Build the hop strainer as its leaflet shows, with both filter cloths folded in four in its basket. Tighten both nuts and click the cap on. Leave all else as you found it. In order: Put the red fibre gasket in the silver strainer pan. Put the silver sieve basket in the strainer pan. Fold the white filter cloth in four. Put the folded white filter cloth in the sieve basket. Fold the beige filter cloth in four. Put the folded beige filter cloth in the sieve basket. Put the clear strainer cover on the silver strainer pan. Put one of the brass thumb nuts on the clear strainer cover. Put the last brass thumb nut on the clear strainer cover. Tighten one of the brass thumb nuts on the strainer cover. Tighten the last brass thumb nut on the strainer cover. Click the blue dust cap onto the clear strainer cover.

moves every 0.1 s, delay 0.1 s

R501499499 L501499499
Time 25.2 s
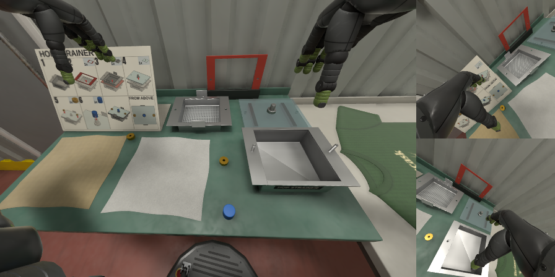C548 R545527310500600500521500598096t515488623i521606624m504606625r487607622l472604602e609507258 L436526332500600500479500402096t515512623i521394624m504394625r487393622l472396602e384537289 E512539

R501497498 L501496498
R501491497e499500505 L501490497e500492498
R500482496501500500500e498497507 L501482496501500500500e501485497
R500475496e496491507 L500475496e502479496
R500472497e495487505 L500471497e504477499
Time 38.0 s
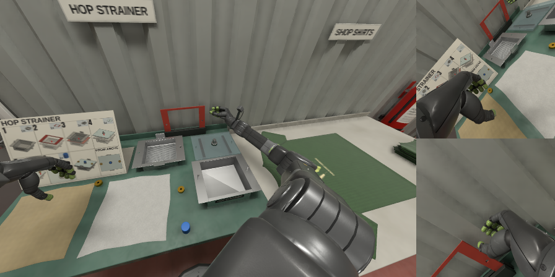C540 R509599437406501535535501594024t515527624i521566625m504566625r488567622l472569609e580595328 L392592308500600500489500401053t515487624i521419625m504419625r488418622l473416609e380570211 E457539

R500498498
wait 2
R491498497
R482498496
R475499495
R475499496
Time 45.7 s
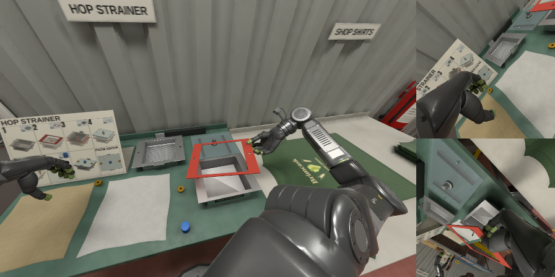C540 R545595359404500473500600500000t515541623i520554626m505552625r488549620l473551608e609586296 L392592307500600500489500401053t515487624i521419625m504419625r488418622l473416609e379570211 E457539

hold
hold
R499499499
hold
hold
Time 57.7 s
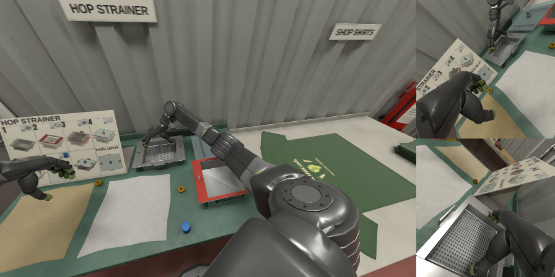C540 R440622384500600500403500478096t515483620i521611621m504613621r488614617l473609599e520585343 L392592307500600500489500401053t515487624i521419625m504419625r488418622l473416609e380570211 E457539

R501517499t500496499m500501500
R500524499i500501500
R501525499
R500521499500500500500t500498498i500502498m500502498r500502499l499505496
R501513498t500493495i500508494m500508494r500508494l500506495
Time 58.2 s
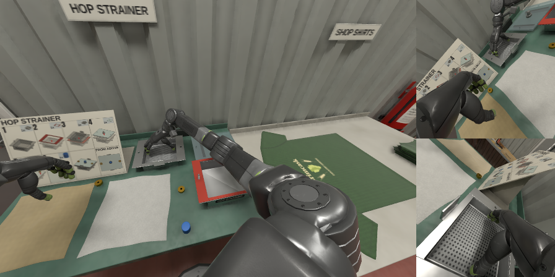C540 R440632384500600500403500478096t515480619i521613620m504614621r488614617l473609599e520588341 L392592307500600500489500401053t515487624i521419625m504419625r488418622l473416609e380570211 E457539

Rt501488492i500513490m500510492r500510493l499511491
R501499499500500500500t499487490i500514489m500513489r500513490l497513488
Rt500490492m500513490r500510492
Rt500488490m500515490
Rt501484486i500504497m500516490r500505496l499504495
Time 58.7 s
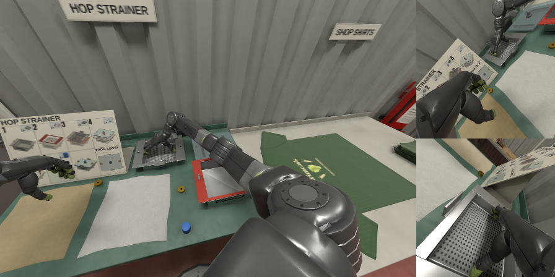C540 R440635383500600499403500478096t514477616i521627609m504620613r488627607l470622587e519590340 L392592307500600500489500401053t515487624i521419625m504419625r488418622l473416609e380570210 E457539

Rt502481483i500504497m500517489r500505496
Rt502478481m499518489
Rt503476479i499504497m499519488r499505496
Rt503473477m499519488r499505496
Rt504471474i499504497m499521486
R500495499t504469472i499505497m499522486r499506496
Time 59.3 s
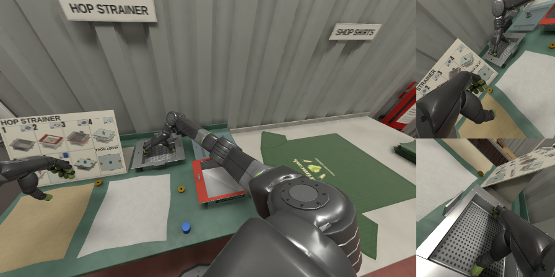C540 R440635383500600499403500477096t513478615i521628608m505622612r488629606l470624585e519590340 L392592307500600500489500401053t515487624i521419625m504419625r488418622l473416609e380570210 E457539

R500485499t505467469m498523485r499506495
R502473498t506466467m498524483r499507495
R508460495t506466466i500506496m498525482
R516455490t507465465m498526481r499508495
R527455484t508465465i500506495m498527480
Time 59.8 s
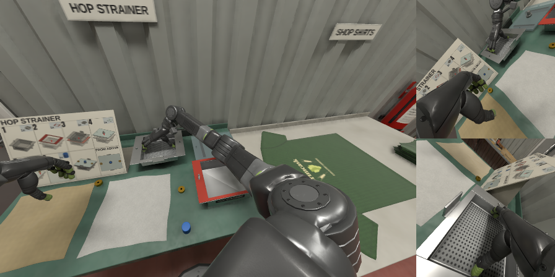C540 R442625383500600500403500478096t512478615i521628608m505623612r488629605l470624585e522588341 L392592307500600500489500401053t515487624i521419625m504419625r488418622l473416609e380570210 E457539

R537460479t509465465i500507495m498528479r499508494
R544464476t510465464m498529477
R546467474t511465464m498530476r499509494
R547473473i500507494
R549478473t512464464m497529476r498509494
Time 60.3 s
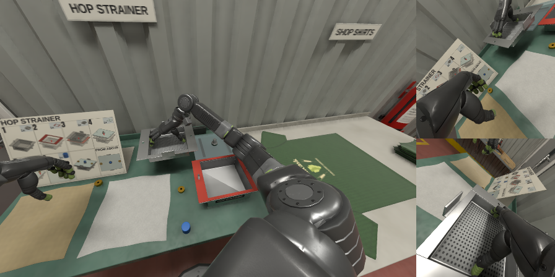C540 R460608372500600501403500478096t513479616i521629608m505625612r488630605l470624585e541589343 L392592307500600500489500401053t515487624i521419625m504419625r488418622l473416609e380570210 E457539

R551485472m497529476
R552490472t512464463i500507495r498509493
R553495471
R552497472e563481481
R545498476
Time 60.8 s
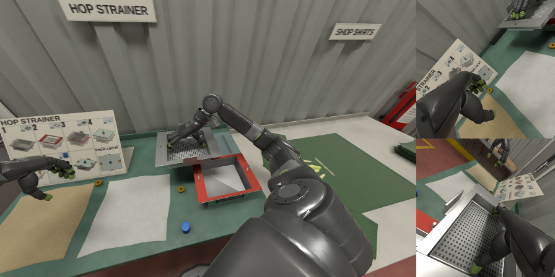C540 R485603359500600500403500478096t516480617i521630607m505626612r488630605l470624585e568587339 L392592307500600500489500401053t515487624i521419625m504419625r488418622l473416609e380570210 E457539

R536498480r498509493
R530497483e540470483
R529497483m496528476r498510492e534478481
R530497483t509463463i500506495e527499477
R532498482
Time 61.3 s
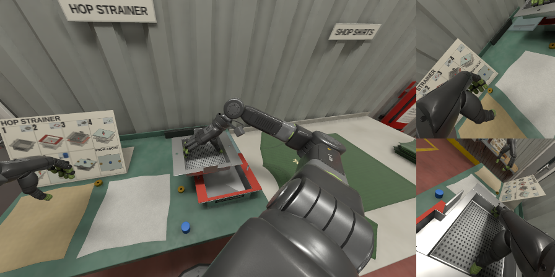C540 R502603350500600500403500477096t516480617i521630607m504627612r488630605l470624585e591574330 L392592307500600500489500401053t515487624i521419625m504419625r488418622l473416609e380570211 E457539

R535499481
R540500478
R539505478
R529516484r498510492
R515525491t509463463
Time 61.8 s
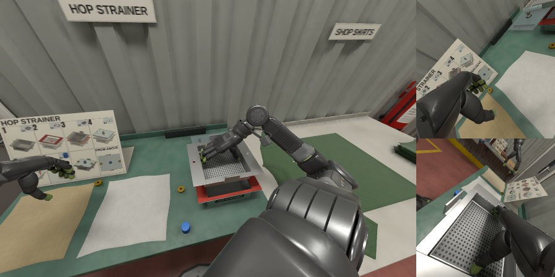C540 R519605341499600500403499477096t516480617i521630607m504627612r488630605l470624585e598590313 L392592308500600500489500401053t515487624i521419625m504419625r488418622l473416609e379570211 E457539

R505527497r498510491
R501522498
R499511499m496527476
Rr498511492
Ri501505496r498511492
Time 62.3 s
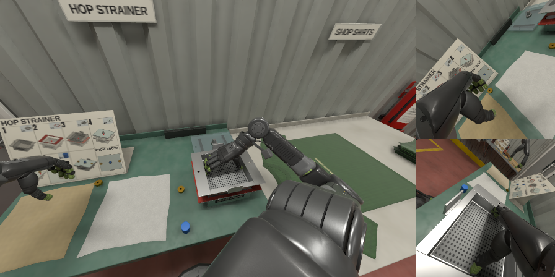C540 R521615340500600500403500477096t516480617i521630607m504627611r487630604l470624585e599598304 L392592307500600500489500401053t515487624i521419625m504419625r488418622l473416609e380570211 E457539

R500497499
hold
R500499499
R499501499499501500500
R499503499
R499504500499501499500i501504497r498511491
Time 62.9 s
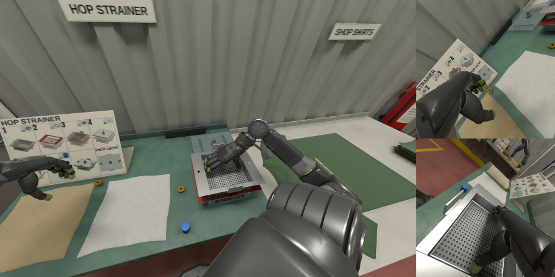C540 R521616340500600499403500478096t516480617i521630606m504627611r488630605l470624585e599598304 L392592308500600500489500401053t515487624i521419625m504419625r488418622l473416609e380570211 E457539

R500504500499500499500m495527476
R500504499
R499503499
R499503499
R499503499t509463463i501504498m495527477
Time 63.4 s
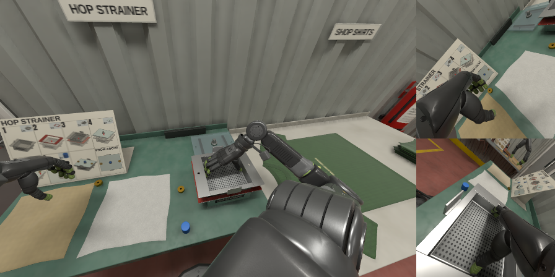C540 R521619340501600498402501478096t515480617i521630606m504627611r487630604l470624585e599598304 L392592308500600500489500401053t515487624i521419625m504419625r488418622l473416609e380570211 E457539

R500504499
R500504499r498512491
R500504499
R500503499t509462463
R500504499
